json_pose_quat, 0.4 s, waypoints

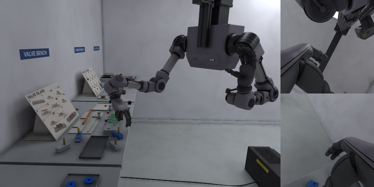R 559 -168 110, -1 0 -100, 0 100 0, 83, tips 15 -2 124, 25 96 126, 5 96 125, -11 40 66, -27 38 60. L 244 277 483, 76 -17 62, 61 -13 -78, 96, tips 15 12 123, 26 -105 124, 5 -106 125, -16 -106 122, -40 -102 103. Base. Camera 1133 746 545, -59 -77 -24, -80 60 1
{"right": {"position": [0.559, -0.168, 0.110], "rotation": [0.004, 0.002, -1.000, 0.002], "gripper": 0.083, "thumb": [0.015, -0.002, 0.124], "index": [0.025, 0.096, 0.126], "middle": [0.005, 0.096, 0.125], "ring": [-0.011, 0.040, 0.066], "little": [-0.027, 0.038, 0.060]}, "left": {"position": [0.244, 0.277, 0.483], "rotation": [0.563, -0.270, 0.340, -0.703], "gripper": 0.096, "thumb": [0.015, 0.012, 0.123], "index": [0.026, -0.105, 0.124], "middle": [0.005, -0.106, 0.125], "ring": [-0.016, -0.106, 0.122], "little": [-0.040, -0.102, 0.103]}, "base": [0.000, 0.000, 0.000]}

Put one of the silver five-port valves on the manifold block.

{"right": {"rotation": [0.004, 0.001, -1.000, 0.001], "index": [0.025, 0.096, 0.125], "ring": [-0.012, 0.040, 0.066], "little": [-0.027, 0.037, 0.060]}, "base": [0.012, 0.008, 0.000]}
